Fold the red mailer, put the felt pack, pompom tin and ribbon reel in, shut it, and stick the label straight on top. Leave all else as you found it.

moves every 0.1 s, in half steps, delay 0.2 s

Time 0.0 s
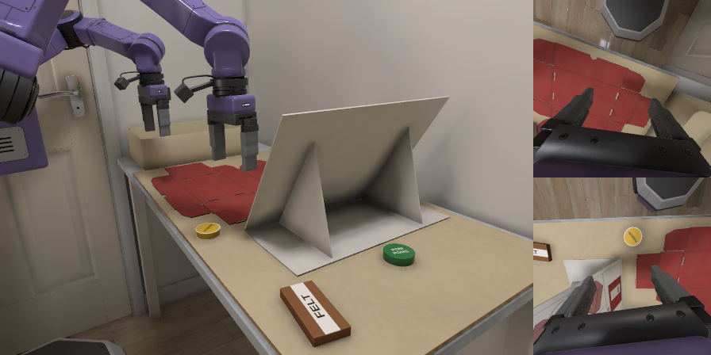C518 R481550416500600500435500576094e412449427 L419549497500600500435500576094e349475539

hold
B500500503
B499500510
B497500521
B496500533
R498498503 L496500502 B495500544
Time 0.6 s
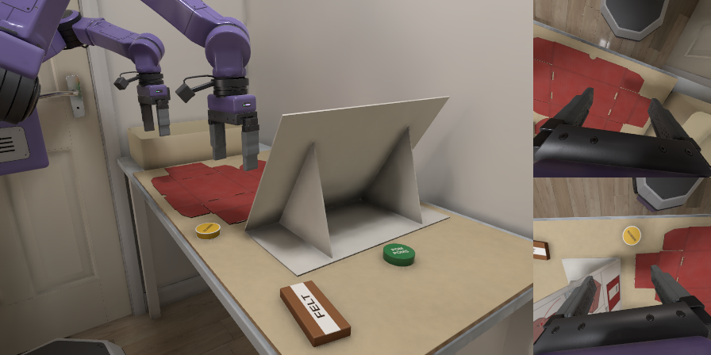C518 R481550418500600500434500575094e412449428 L418549498500600500434500575094e348475539

B494500553
B492500561
R499500502 B491500568
L497498500 B491499574
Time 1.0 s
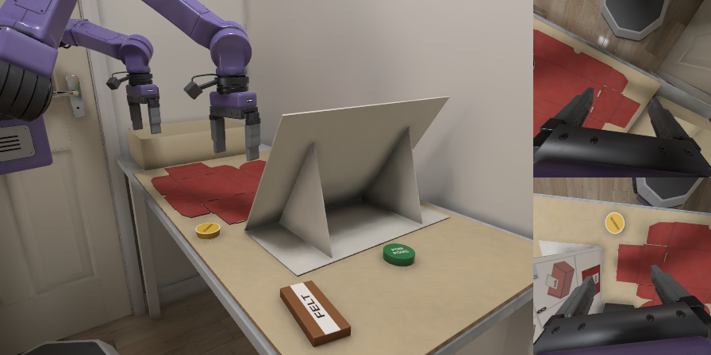C518 R480550436500600500425500566094e410449436 L406549507500600500425500566094e333475539

R499498502 B491499579
B490499582
B490499583
B490499583
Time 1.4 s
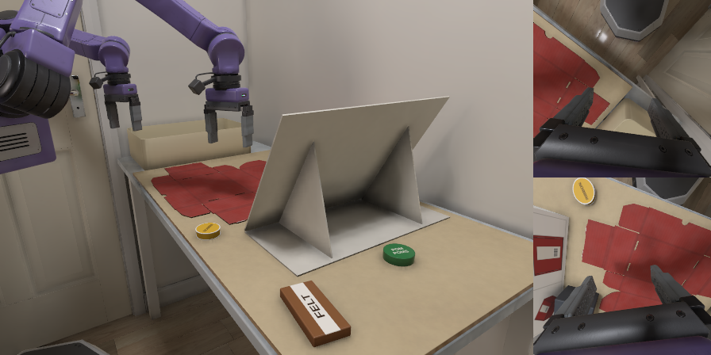C518 R473550464500600500412500548094e405449449 L385549518500600500412500548094e308475534

B490499582
B490499579
B491499575
B491499569
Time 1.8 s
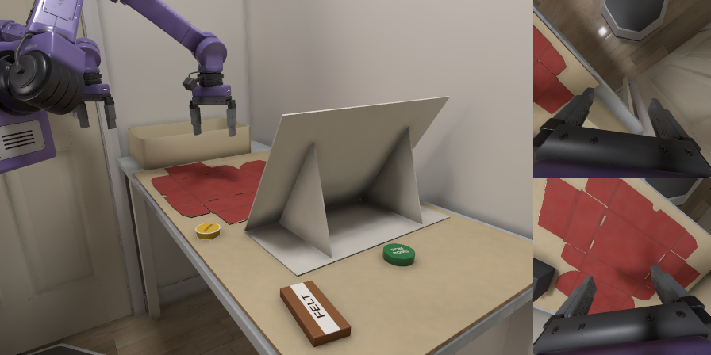C518 R458550493500600500403500526094e396449462 L361549524500600500403500526094e282475521

B492499563
R501500498 B493500554
B495500545
L503500500 B496500535
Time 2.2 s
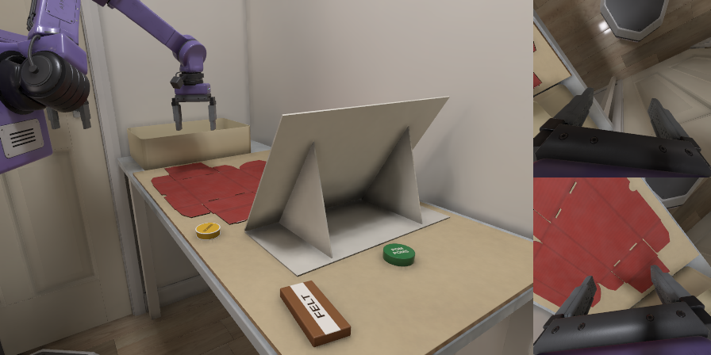C518 R441550513500600500400500507094e386449471 L339549525500600500400500506094e262475506

R503502500 B497500526
B498500515
R502500497 L503500500 B497500502
R502500497 B491500486
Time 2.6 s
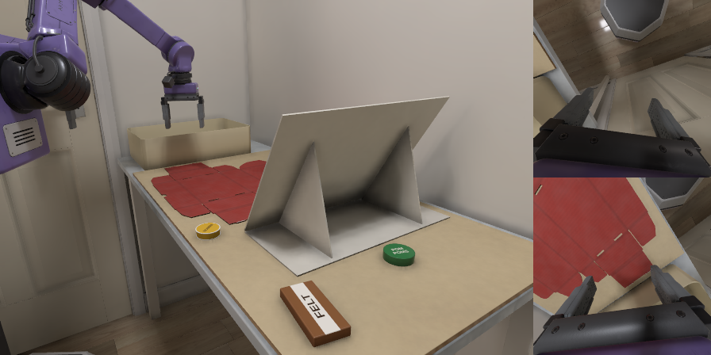C518 R432550522500600500400500497094e380449475 L330549523500600500400500497094e253475496

B479500469
R505498494 L504498495 B467501453
R504496488 L504496491 B457502440
L504496491 B451503430
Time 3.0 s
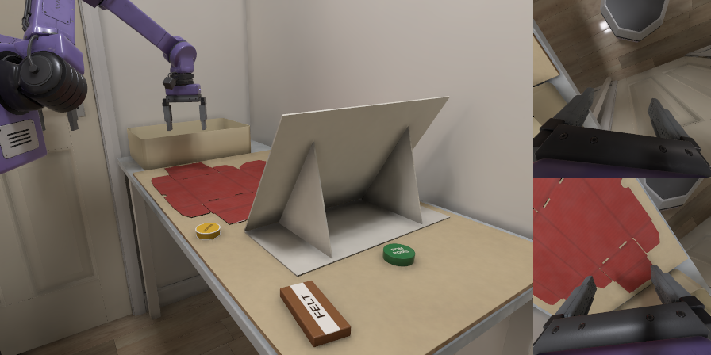C518 R439550508500600499400500504094e384449464 L337550517500600499400500504094e258475493

R502498494 L502498497 B448503427
B448504427
B451503431
B456503439
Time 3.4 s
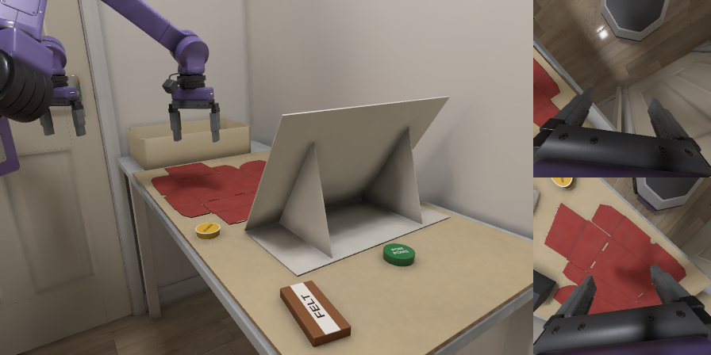C518 R453550467500600500402500522094e390448439 L354549494500600500402500521094e271475487

B464502452
R498500506 B475501466
L498502506 B488501484
R497502510 B499501492
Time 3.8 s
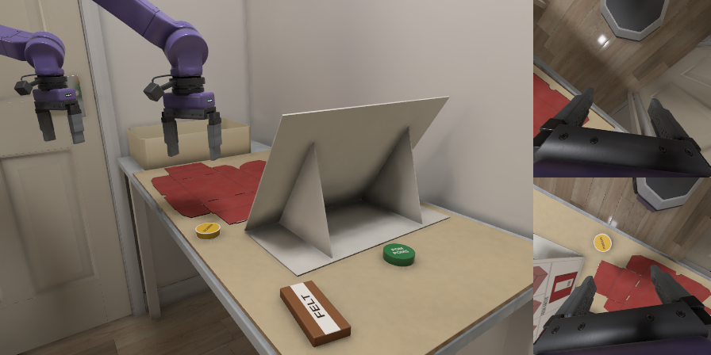C518 R459550428500600501407500538094e392448409 L366549471500600500407500537094e283475478

L498504509 B506500486
L499502504 B512500472
B517500457
R504502495 L504498495 B522499445
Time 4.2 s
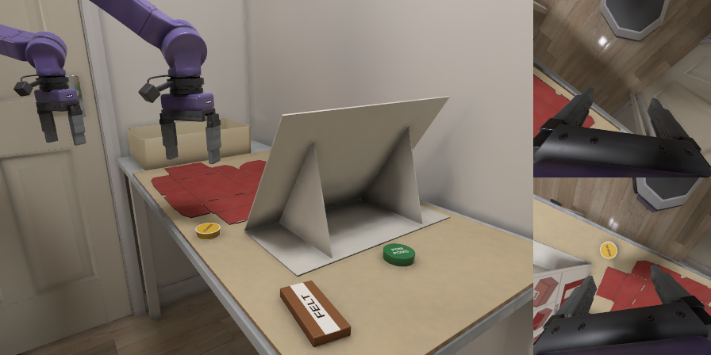C518 R460550423500600500409500541094e392448404 L369549470500600500409500541094e286475478

B526499434
R503502500 L504502501 B529499427
B531498423
B532498418
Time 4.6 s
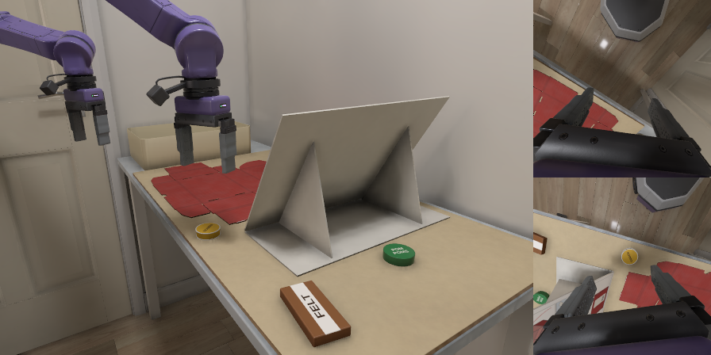C518 R471550408500600500417500555094e400448401 L388549469500600500417500555094e306475489

B532498419
B530498422
B528498427
R498498499 B525498435
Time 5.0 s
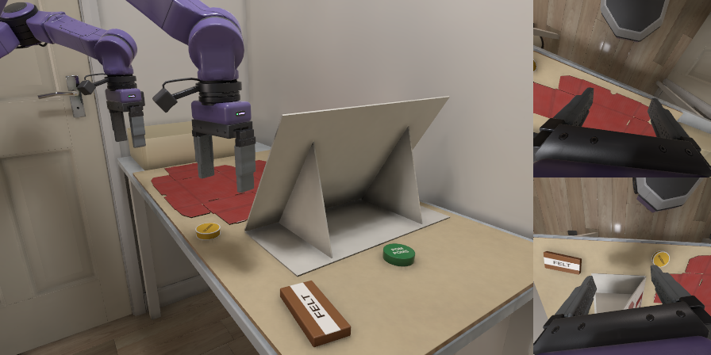C518 R481550385500600500431500573094e410448394 L415549463500600500431500572094e338475501

R498498499 B522499446
L497498500 B517499458
R499498502 B512499472
R498498503 B506500486
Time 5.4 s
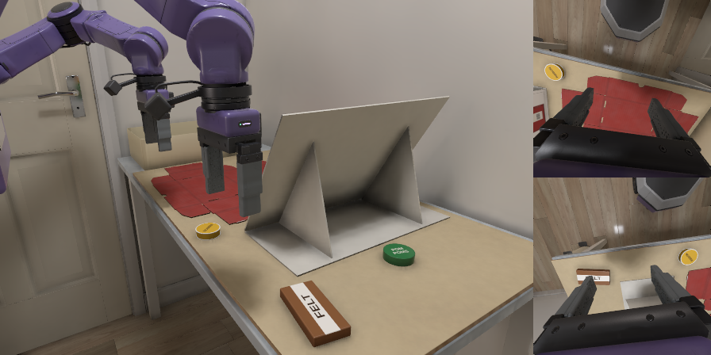C518 R485550366500600500445500584094e418448387 L433549454500600500445500583094e367475505

R498498503 L496498502
R498498503
hold
hold
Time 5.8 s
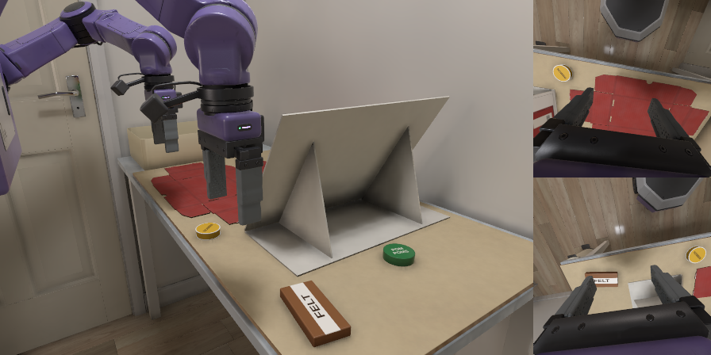C518 R486550362500600500448500586094e419448384 L437549452500600500448500586094e375475505

hold
hold
hold
R532502451489518482500 L482490574508496496496
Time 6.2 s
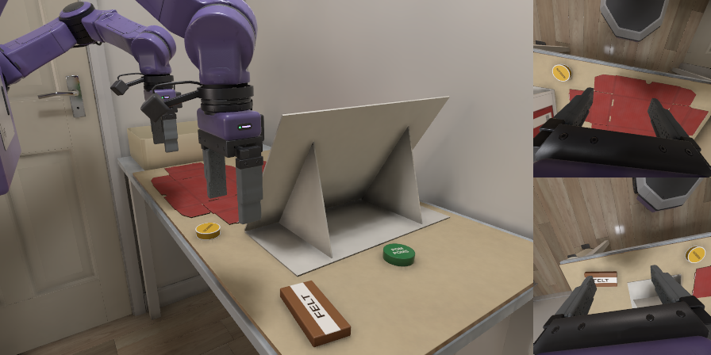C518 R486550362500600500448500585094e419448385 L437549452500600500448500585094e375475505

R565502401477536460500 L463480648518492493491
R589496349466550442500e527522518 L439472707523486490500
R594482326462554431500e532526517 L416472720524484488495
R590464312460554424500 L397480706523482490500
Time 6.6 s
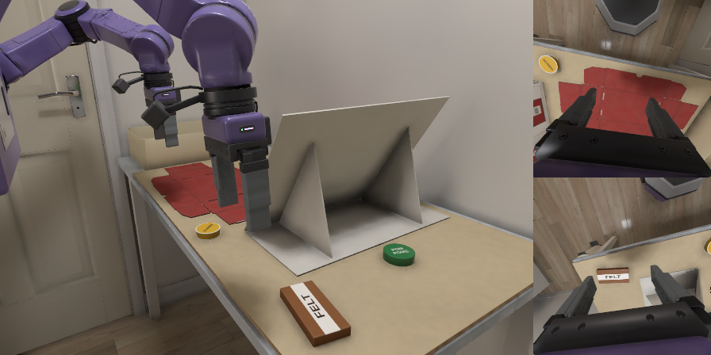C518 R492551354510599493458510590094e421449385 L434547465502600505446497584085e370474509

R580450308459554419497 L388488684523482490494
R564440315461552413500 L386500654521478488500
R548432331463550409496 L392508629520476487493
R527432358468548406500 L406514604519470484500
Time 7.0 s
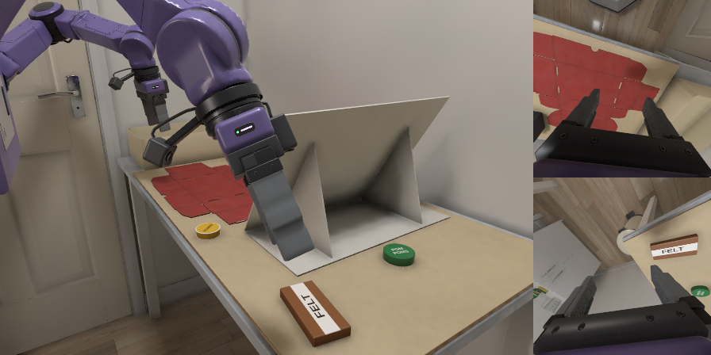C518 R507545322546581463501541591094e427452384 L417544500509598519437491577074e338472524

R510436390477546405500 L423516585519462482494
R491450433488542403500 L447516570521454476500
R476466472500540400500 L472512564525446471493
R458484516515538401500 L499508562525438464500
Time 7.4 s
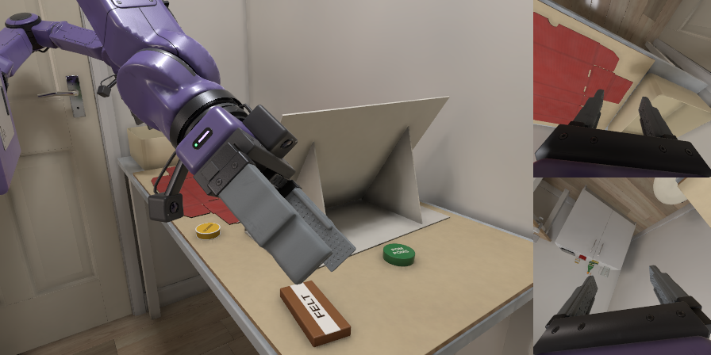C518 R510536303563550441541544580090e427447368 L405546514513595528425491565061e322477528

R441502551528536401497 L521502558525432457493
R425520586542536404500 L550498550521426448500
R410534612554536408500 L571494542519424442493
R399544637567536415500 L598496526511422433500
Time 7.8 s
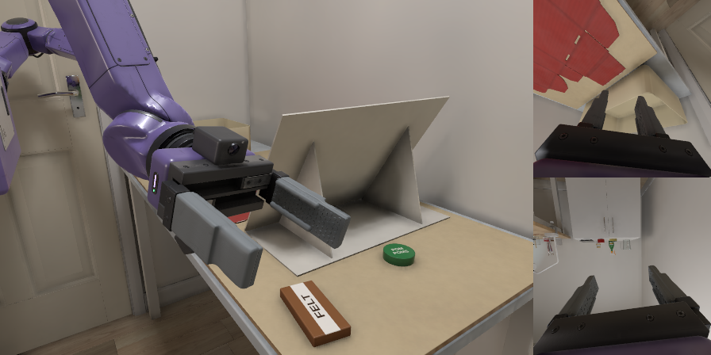C518 R504533305568519429571507570087e430448360 L404548524519587546407501536047e317480528

R393548655576536420500 L616502512503424427493
R392550669586534427500 L629512495492424421500e620520498
R394548676593532433497 L633524483482426421494
R403548678600532440500 L632536475470426424500
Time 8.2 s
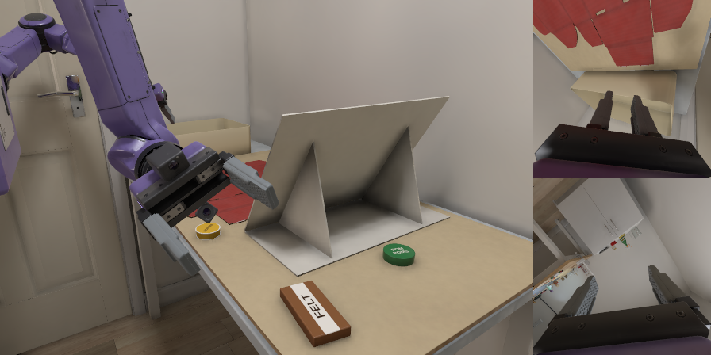C518 R489540327561516422573451547087e433450362 L419547528525576560406534495033e331478528

R410548678605534447500 L623546473462424428493
R422552676611538453500 L608556479453422437500
R433554675613544460500 L591562489447420445494
R445558672615552467500 L571566506443418452500
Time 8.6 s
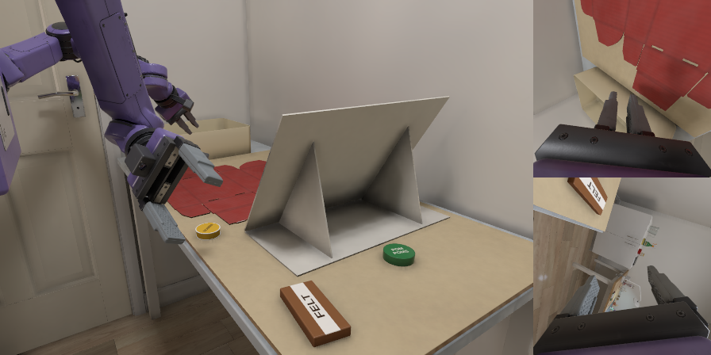C518 R474548355556538427554416498084e436452356 L440553525530574560437563454020e350484527

R455558669615562474497 L553568523442416461496
R467560663613572483500 L534566541441416468500
R479558654610580490500 L520564553441418473497
R490558643605590497500 L505558564444420475500
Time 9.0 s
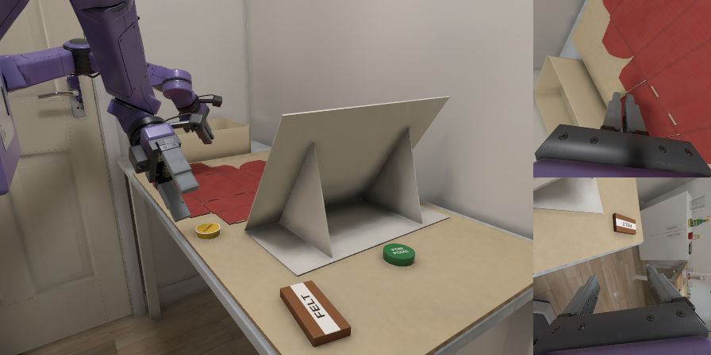C518 R465557382548568445529428437081e446463349 L451563526525584549483553417010e360496526

R501556631596596502500 L495554569446422479495
R513552615587600508500 L489546574450426480500
R521546598576596510500 L486538572455432483500
R518532566553572510500 L489526552470452487500
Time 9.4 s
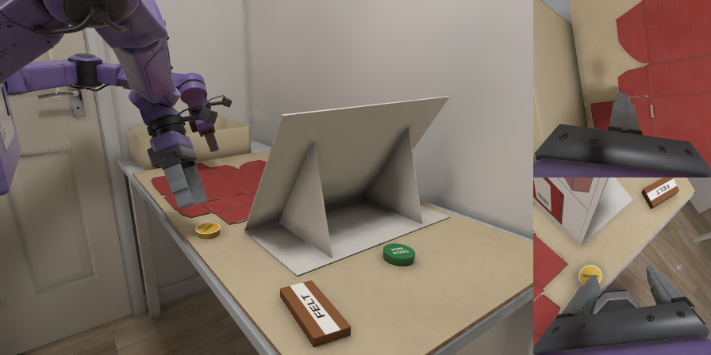C518 R463566404530591471487474404081e456479345 L452572536518594530528525407000e360506527

R511516536531542506500 L493514530
R505506514 L497504510
hold
L500498500500500500500
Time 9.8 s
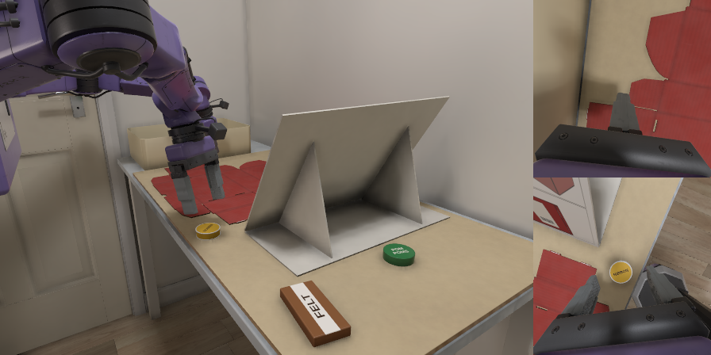C518 R466571414518598489453499412081e459491341 L451576544518597519552507415000e358511529

L500500500
R499510502
R498528503
R496546502
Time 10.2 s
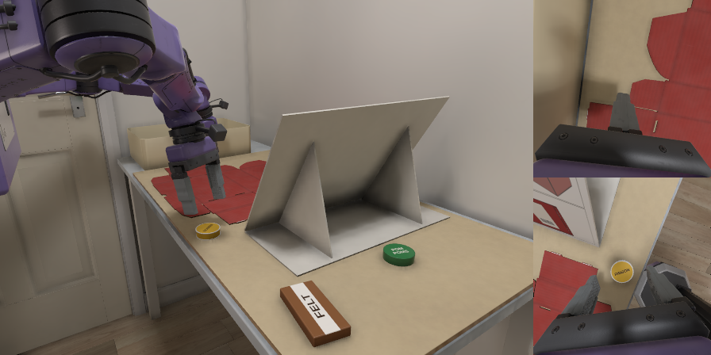C518 R466571415518598490452500412081e459491341 L451576544518597519553507415000e358511529

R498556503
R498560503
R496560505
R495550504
